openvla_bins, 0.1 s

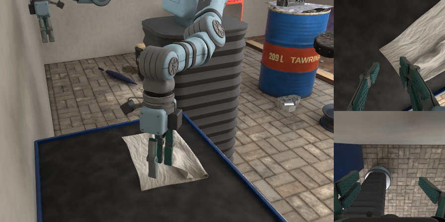R -485 -298 1269, 2 88 47, -37 -43 82, 120. L -19 117 698, -1 91 42, 37 -38 85, 46. Camera 1456, -2 -88 -47

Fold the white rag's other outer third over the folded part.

128 128 128 128 128 128 255 128 128 128 128 128 128 97
